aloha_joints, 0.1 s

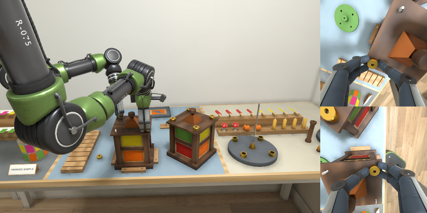R joints -14 1 97 18 -66 149, 500 -89 193, -4 -4 -100, -74 -67 6, 19, tips 0 -18 145, 12 18 146, -12 18 147. L joints -12 13 81 36 -104 78, 511 71 192, 2 4 -100, -50 -87 -5, 19, tips 0 18 145, 12 -18 147, -12 -18 147. Torso joints 844. Base. Camera -33 -633 624, 69 60 -42, 64 -77 -4
[-0.211, 0.234, 1.419, 0.635, -1.822, 1.368, 0.15, 0.000, 0.018, 0.145, 0.012, -0.018, 0.147, -0.012, -0.018, 0.147, -0.244, 0.009, 1.700, 0.317, -1.145, 2.596, 0.15, 0.000, -0.018, 0.145, 0.012, 0.018, 0.146, -0.012, 0.018, 0.147, 0.844, 0.000, 0.000, 0.000]

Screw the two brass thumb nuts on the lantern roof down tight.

[-0.211, 0.131, 1.558, 0.619, -1.463, 1.908, 0.18, 0.000, 0.020, 0.145, 0.012, -0.020, 0.147, -0.012, -0.020, 0.146, -0.182, 0.082, 1.620, 0.606, -1.454, 1.939, 0.18, 0.000, -0.020, 0.145, 0.012, 0.020, 0.146, -0.012, 0.020, 0.147, 0.844, 0.000, 0.000, 0.000]
